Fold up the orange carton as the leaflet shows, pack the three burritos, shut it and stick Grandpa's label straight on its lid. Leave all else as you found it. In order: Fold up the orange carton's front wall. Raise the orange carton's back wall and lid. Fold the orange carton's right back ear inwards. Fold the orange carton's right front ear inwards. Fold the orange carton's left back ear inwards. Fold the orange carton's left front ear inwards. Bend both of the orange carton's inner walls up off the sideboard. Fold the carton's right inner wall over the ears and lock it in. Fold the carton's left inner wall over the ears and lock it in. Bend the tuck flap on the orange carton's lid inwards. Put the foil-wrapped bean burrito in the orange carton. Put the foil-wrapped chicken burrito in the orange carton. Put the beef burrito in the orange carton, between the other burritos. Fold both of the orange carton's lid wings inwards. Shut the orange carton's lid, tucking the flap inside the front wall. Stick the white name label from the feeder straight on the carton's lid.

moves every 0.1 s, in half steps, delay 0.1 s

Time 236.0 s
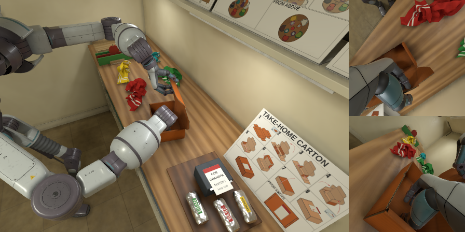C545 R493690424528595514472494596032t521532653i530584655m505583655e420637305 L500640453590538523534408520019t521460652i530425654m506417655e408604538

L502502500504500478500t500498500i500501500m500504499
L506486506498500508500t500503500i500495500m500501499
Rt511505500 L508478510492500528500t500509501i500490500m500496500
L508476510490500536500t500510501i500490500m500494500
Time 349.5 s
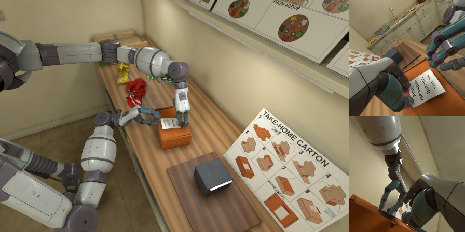C545 R477667413591541493541409496025t519535653i530581655m506581655e414691304 L508674421500600501473499596026t521466654i530420655m505420654e409623505

Lt495502500
Lm501500500
Lt496501500
Li501500500
hold
R508504503 Lt496500500
hold
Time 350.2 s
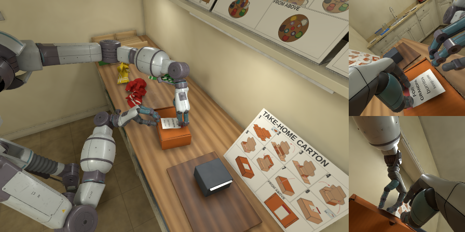C545 R476667413591541493541409496026t521535653i530581655m506581655e413691304 L508674421500600501473499596026t521466653i530420655m506420654e409623505

hold
R504504500 Lt496499500m499500500
Li499500500
R502502496 L502522504
R490484471 L496510504498502500500t496499500
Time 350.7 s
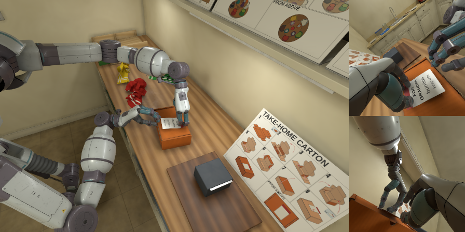C545 R477667413591541493541409496026t521535653i530581655m506581655e413691304 L508674421500600501473499596026t521466653i530420655m505420654e409623505

R475466438e497484440 L488494503
R481454414e499472418 L462490493498502500500t498499500
R496450405e498464409 L439492485t501500500
R508450404e496458405 L447510485t503500500
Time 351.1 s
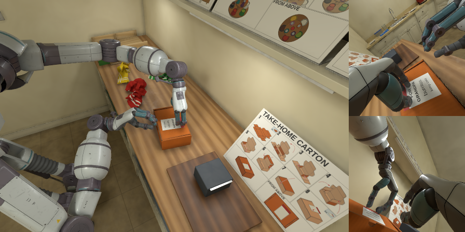C545 R474660400591541493541409496026t521535653i530581655m506581655e413688293 L503673420500600500474500597024t518464653i529420655m505420654e407623507

R512454405e496450405 L478524496t503500500
R518456405e494446405 L498524500
R522458410e492444409 L502514500t502500500
R515474439 L498502500
